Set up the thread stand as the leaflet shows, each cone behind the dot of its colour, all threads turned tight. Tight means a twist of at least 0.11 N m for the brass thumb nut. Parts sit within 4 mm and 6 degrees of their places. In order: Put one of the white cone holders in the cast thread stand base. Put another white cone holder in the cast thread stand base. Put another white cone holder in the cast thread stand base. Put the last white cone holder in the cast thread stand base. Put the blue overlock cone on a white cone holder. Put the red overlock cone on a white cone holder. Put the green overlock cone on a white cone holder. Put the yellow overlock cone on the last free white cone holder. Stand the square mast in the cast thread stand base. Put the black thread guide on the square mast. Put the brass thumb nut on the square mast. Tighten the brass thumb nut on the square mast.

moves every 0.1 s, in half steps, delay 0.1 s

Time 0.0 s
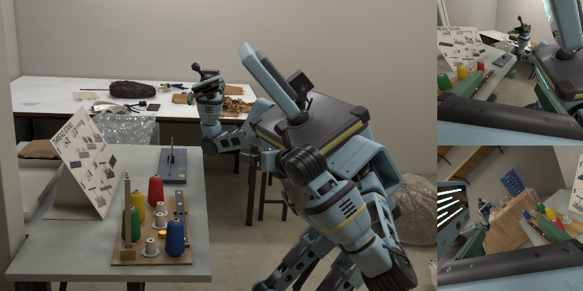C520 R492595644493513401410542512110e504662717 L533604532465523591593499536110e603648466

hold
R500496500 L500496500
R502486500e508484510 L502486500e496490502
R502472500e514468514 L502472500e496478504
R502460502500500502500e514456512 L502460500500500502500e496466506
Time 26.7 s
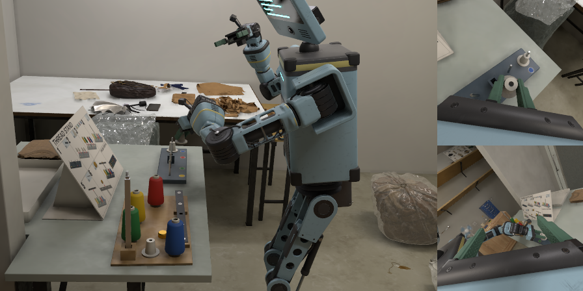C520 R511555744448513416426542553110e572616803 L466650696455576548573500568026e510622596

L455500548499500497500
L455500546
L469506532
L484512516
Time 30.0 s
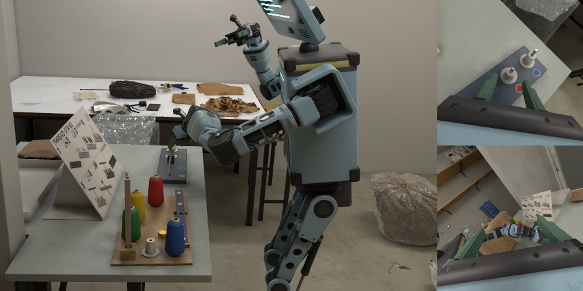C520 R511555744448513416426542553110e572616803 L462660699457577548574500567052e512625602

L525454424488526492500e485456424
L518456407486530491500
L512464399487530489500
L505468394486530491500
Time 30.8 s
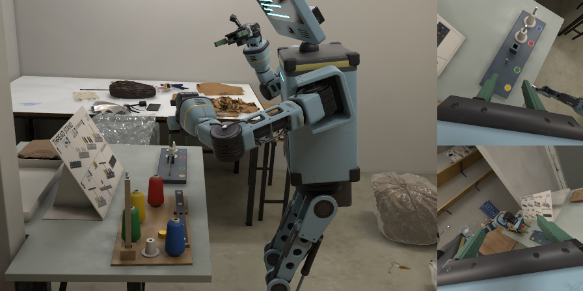C520 R511555744448513416426542553110e572616803 L468645658484589544595501532052e512610569

L490486387485530495500
L490488389484530497500
L490490387484528497500
L488488387485528499500
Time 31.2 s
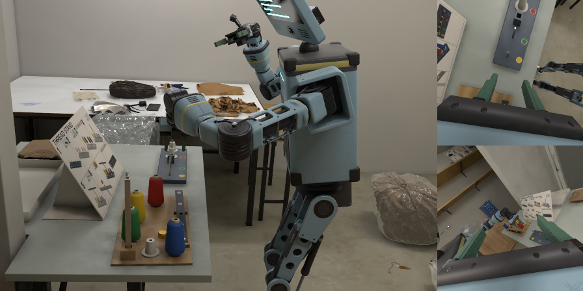C520 R511555744448513416426542553110e572616803 L467642634496593536599500511052e517604557

L487490386485528499500
L488492389485530499500
L488492389485530501500
L488494387484528503500
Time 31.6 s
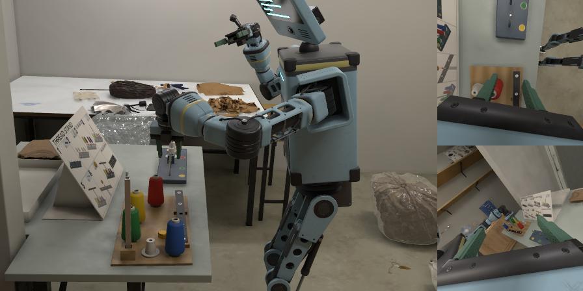C520 R511555744448513416426542553110e572616803 L464640609503596526599500488052e522599549

L488496387484528503500
L487496386484528503500
L487496386484530503500
L488500387485530506500
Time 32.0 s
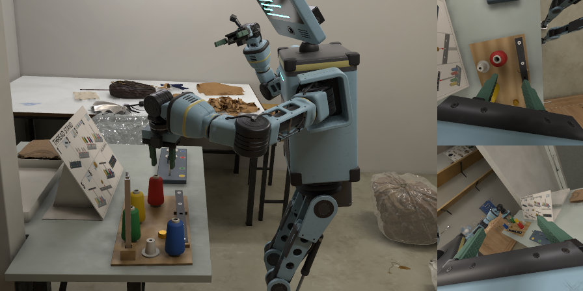C520 R511555744448513416426542553110e572616803 L462639584505599514595500468052e527595543

L490504389485528506500
L490508387487528508500
L490512387487530508500
L492522390487530508500
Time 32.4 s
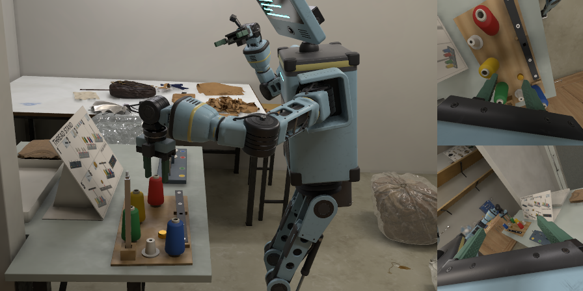C520 R511555744448513416426542553110e572616803 L460640559502600503585500448052e532593538

L494532395487530508500
L497544400488530511500
L501558408490528511500
L504574422491522508500
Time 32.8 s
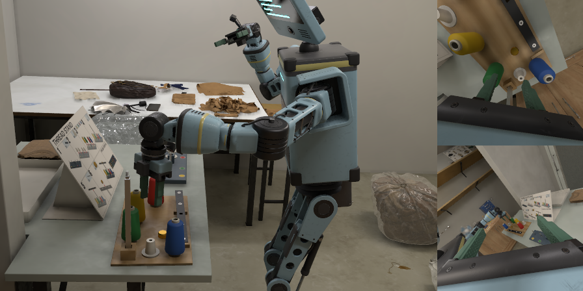C520 R511555744448513416426542553110e572616803 L459648537494600495571500430052e538593534

L509584440494514506500
L508574463
L508556482499502502500
L504530495
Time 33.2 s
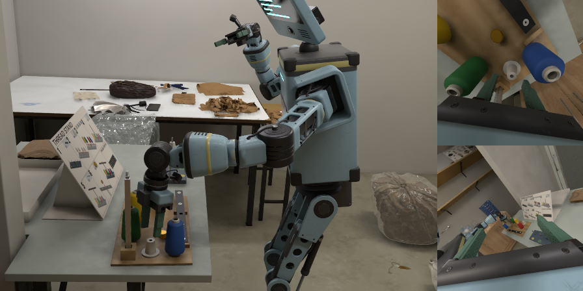C520 R511555744448513416426542553110e572616803 L461664525490599492565500424052e542598532

hold
L500500500
hold
L500504500
L499514497
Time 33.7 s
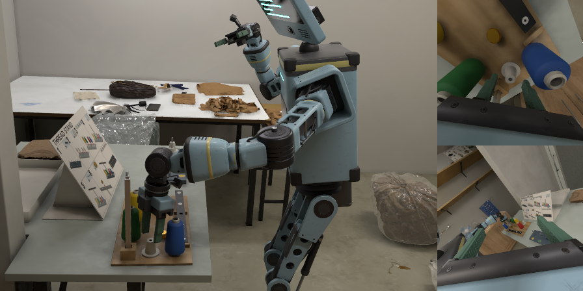C520 R511555744448513416426542553110e572616803 L461667525490599492564500423052e542599532

L497526497e494502504
L497530497499500502500
L497524497
L499514497
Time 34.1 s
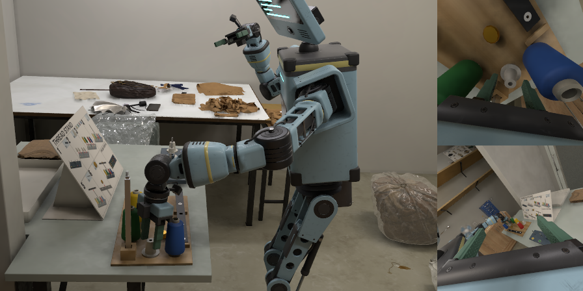C520 R511555744448513416426542553110e572616803 L461672524489599491564500424052e541600533

hold
hold
hold
L500500500500500500460
L500500500500500500460
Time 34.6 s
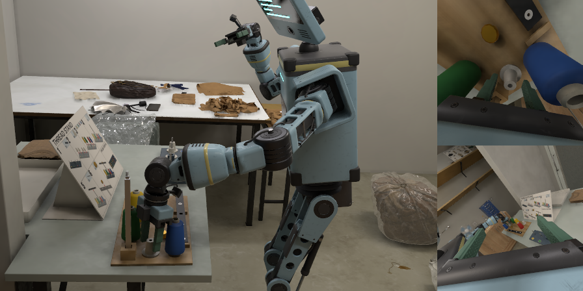C520 R511555744448513416426542553110e572616803 L461673524489599491564500424052e541600533

L500500500500500500460
L500500500500500500463
hold
hold
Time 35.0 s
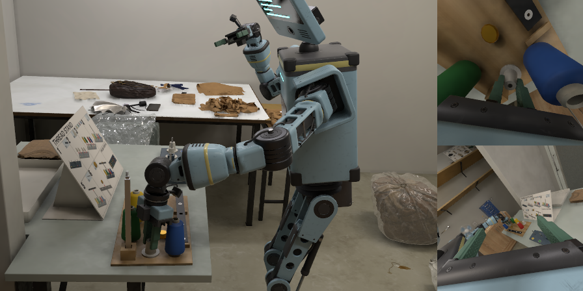C520 R511555744448513416426542553110e572616803 L461673524489599491564500424025e541600533

L500490500
L500470500
L499454502
L500448506
L501446523
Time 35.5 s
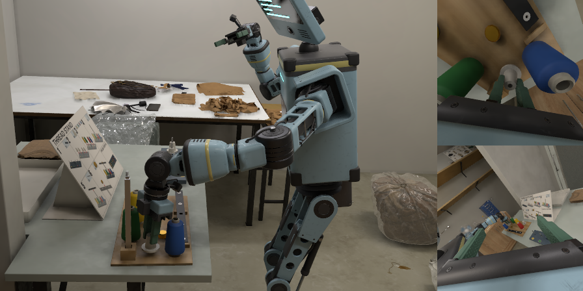C520 R511555744448513416426542553110e572616803 L461668524489599491564500423025e542598532

L501444549
L502446572
L504450585500498500500
L503456594500490500500
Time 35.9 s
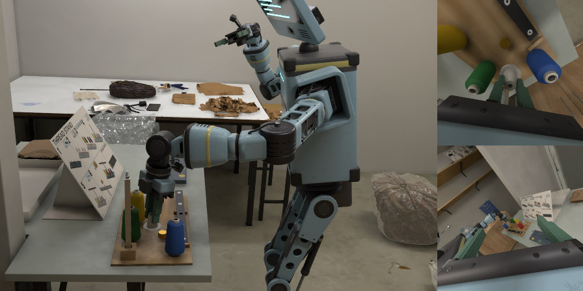C520 R511555744448513416426542553110e572616803 L461656534489599491564500424025e543595531

L503458595500480500500
L504464598501474498500
L503468600501474498500
L503474602500472500500
